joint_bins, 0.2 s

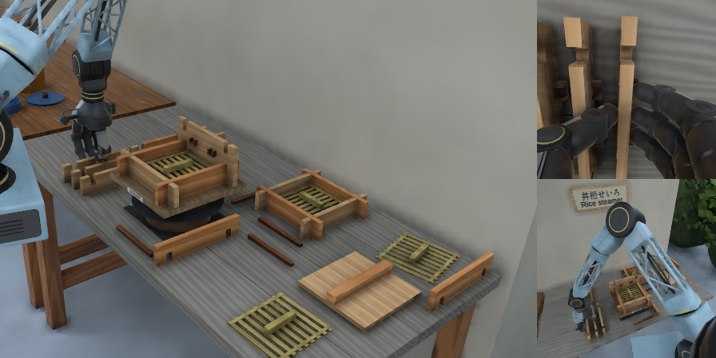R joints -27 48 36 114 -50 31 -7, 386 510 58, -2 6 -100, -26 96 6, 12, tips 0 -21 176, 30 14 178, 0 14 179, -30 14 178. Torso joints 472. Base. Camera 79 -1117 847, 42 78 -46, 89 -44 6

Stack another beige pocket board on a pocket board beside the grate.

128 128 128 128 128 128 128 0 128 137 125 128 124 127 128 127 126 128 125 127 128 128 128 128
